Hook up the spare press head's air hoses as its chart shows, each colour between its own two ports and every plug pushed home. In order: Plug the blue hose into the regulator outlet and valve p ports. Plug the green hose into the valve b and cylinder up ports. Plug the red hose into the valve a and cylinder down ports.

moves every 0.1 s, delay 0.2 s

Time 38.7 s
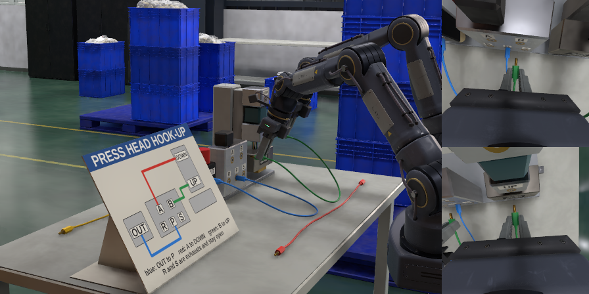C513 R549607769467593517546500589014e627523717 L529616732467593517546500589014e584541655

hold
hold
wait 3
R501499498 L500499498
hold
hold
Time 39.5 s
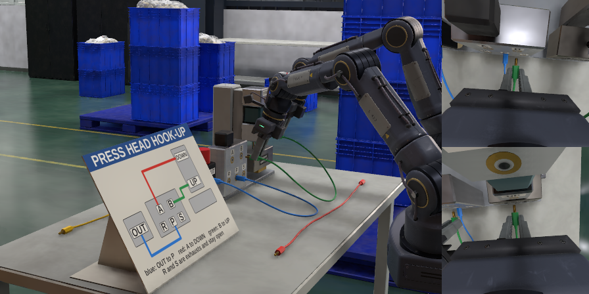C513 R547607770467593517546500589014e626524717 L528616733467593517546500589014e584542656

hold
R497498501 L497498501500501500500
R493498504 L494498503
R492499504 L493499504
R494499502e491504498 L494499503
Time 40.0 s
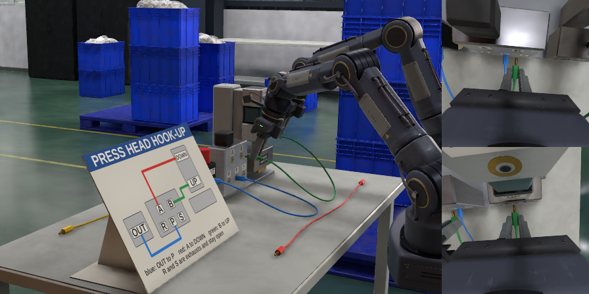C513 R546607771467593517546500589014e625525718 L526616733467593517546500589014e583543656

R495498501 L495498502
R495498501 L496499502
R496499502 L496499502
R496499501 L497499501
L497499501
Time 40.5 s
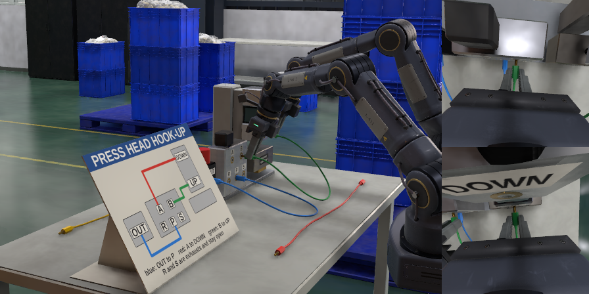C513 R543607772467593517546500589014e621526718 L523616735467593517546500589014e581546658

hold
hold
hold
R494499502 L494499502
R490499504 L490499504
R488499505 L488499506
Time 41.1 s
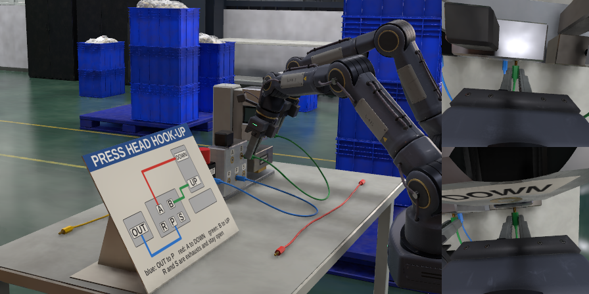C513 R542607773468593517546500589014e620527718 L523616735468593517546500589014e580547659

R487499505 L488499506
R486499506 L486499507
R486499506 L486499507
R487499505 L487499506
L487499506503501503500
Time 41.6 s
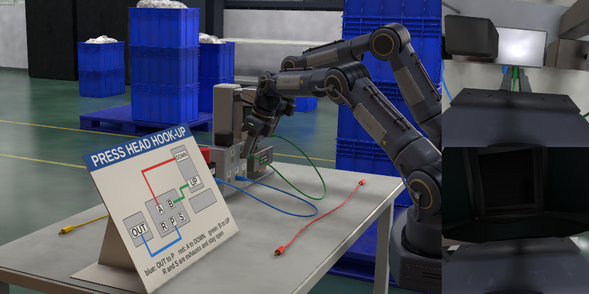C513 R540607774470594516546500589014e617529719 L521616736469594515546501589014e578552661

R487499505502500504500
hold
R488499505 L488499506
R492499502 L493499503
R497499500 L498499501
R500499498 L501499499
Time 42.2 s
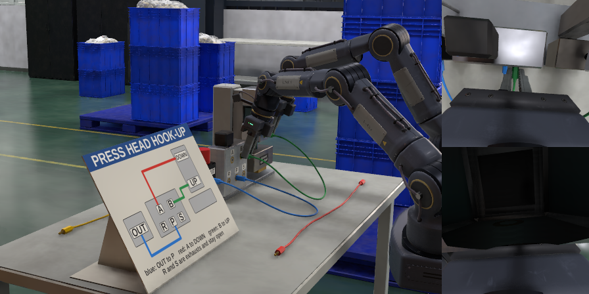C513 R540607774470594516546500589014e617529719 L521616736469594516547500588014e578551661

R502499497 L503499498
R502498497 L503499498
R502498497
hold
hold
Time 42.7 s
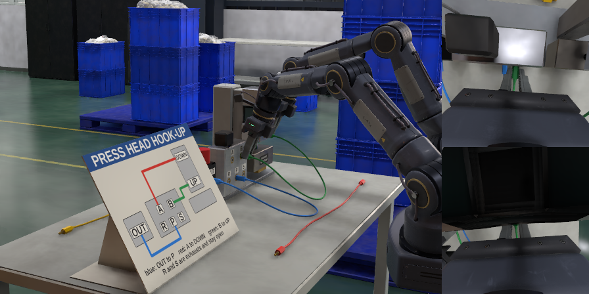C513 R540607774467593517546500589014e620527719 L521616736467593518547500588014e580547659

R502498498 B500500500
R502498498
hold
hold
R501498498500500500512 L503498498500500500512
hold
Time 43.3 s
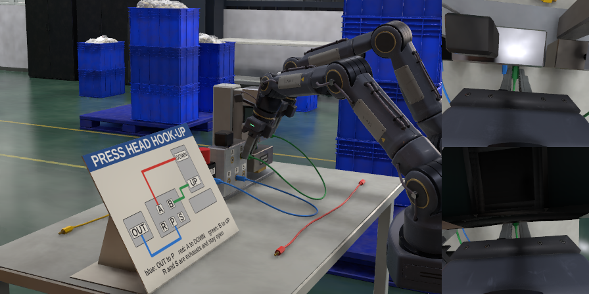C513 R540607774467593517546500589014e620527719 L521616736467593518547500588014e580547659

hold
hold
hold
L500500498
hold
